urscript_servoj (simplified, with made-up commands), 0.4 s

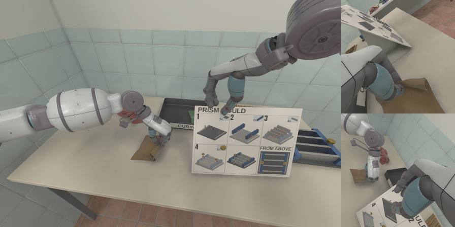R joints 134 60 -90 133 86 -65 39, 555 -106 342, -1 0 -100, 78 62 0, 25, tips 21 35 153, 29 81 155, 6 81 155. L joints 97 51 -84 111 100 -57 -42, 604 91 64, -1 0 -100, 6 100 0, 0, tips 21 -43 153, 26 -62 155, 9 -56 79. Torso joints 461. Base. Head 6 40. Camera 211 8 589, 76 7 -64, 10 -100 0
right: servoj([2.3446, 1.0428, -1.5784, 2.3162, 1.5014, -1.1416, 0.6814])
right: rq_move(201)
right: set_thumb([0.021, 0.035, 0.153])
right: set_index([0.029, 0.081, 0.155])
right: set_middle([0.006, 0.081, 0.155])
left: servoj([1.6872, 0.8981, -1.4637, 1.9303, 1.7528, -0.9977, -0.7344])
left: rq_move(255)
left: set_thumb([0.021, -0.043, 0.153])
left: set_index([0.026, -0.062, 0.155])
left: set_middle([0.009, -0.056, 0.079])
set_torso([0.461])
set_base([0.000, 0.000, 0.0000])
set_head([0.0978, 0.6995])

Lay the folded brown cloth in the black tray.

right: servoj([2.3443, 1.0440, -1.5783, 2.3164, 1.5017, -1.1408, 0.6807])
right: set_thumb([0.022, 0.035, 0.153])
left: servoj([1.6714, 0.8709, -1.4747, 1.9344, 1.6926, -0.9563, -0.6530])
left: rq_move(254)
left: set_thumb([0.024, -0.072, 0.142])
left: set_index([0.030, -0.035, 0.142])
set_base([0.000, 0.000, -0.0001])
